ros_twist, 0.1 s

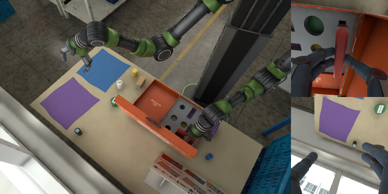R 504 -752 1208, 20 -28 -94, -4 95 -29, 85, tips 0 -52 145, 12 51 146, -12 51 146. L 545 -149 917, -6 -19 -98, 96 -27 -1, 13, tips 0 15 144, 12 -15 146, -12 -15 146. Base. Camera 921 -260 1964, -43 -15 -89, -35 94 1

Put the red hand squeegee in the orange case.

right_twist: {linear: {x: 0.000, y: 0.000, z: 0.000}, angular: {x: 0.00, y: 0.00, z: 0.00}}
right_gripper: {position: 0.085}
right_thumb: {thumb_x: 0.000, thumb_y: 0.000, thumb_z: 0.000}
right_index: {index_x: 0.000, index_y: 0.000, index_z: 0.000}
right_middle: {middle_x: 0.000, middle_y: 0.000, middle_z: 0.000}
left_twist: {linear: {x: -0.002, y: -0.003, z: -0.029}, angular: {x: -0.04, y: -0.02, z: -0.05}}
left_gripper: {position: 0.000}
left_thumb: {thumb_x: 0.000, thumb_y: 0.000, thumb_z: 0.000}
left_index: {index_x: 0.000, index_y: 0.000, index_z: 0.000}
left_middle: {middle_x: 0.000, middle_y: 0.000, middle_z: 0.000}
cmd_vel: {linear: {x: 0.000, y: 0.000}, angular: {z: 0.00}}
